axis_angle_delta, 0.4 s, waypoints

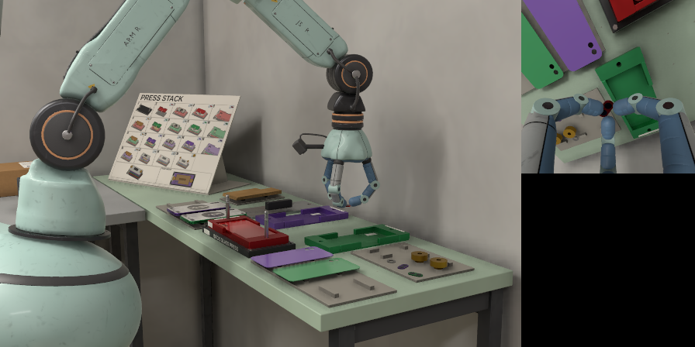R 368 -293 89, -2 1 -100, 98 18 -2, 15, tips 0 -15 132, 14 8 132, -13 7 132. Base. Camera -693 -953 374, 76 62 -17, 63 -78 -2

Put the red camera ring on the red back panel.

position: -1.1 4.3 0.9; rotation: 0.05 0.02 1.00 26.4; gripper: 0.0; thumb: 0.0 0.5 -0.4; index: -0.8 -0.5 -0.6; middle: 0.8 -0.5 -0.6
base: 0.0 0.0 0.0
